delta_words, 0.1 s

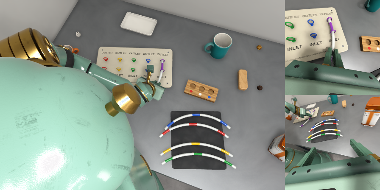R 279 835 -36, -11 55 83, 99 9 7, 110. L 23 938 441, 30 77 55, 87 1 -49, 8. Base. Camera 1823, -4 92 38, 100 4 0

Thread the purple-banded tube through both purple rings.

R right 0 L right 8 up 2 away 16 tipnear 1 ccw 5 close 8
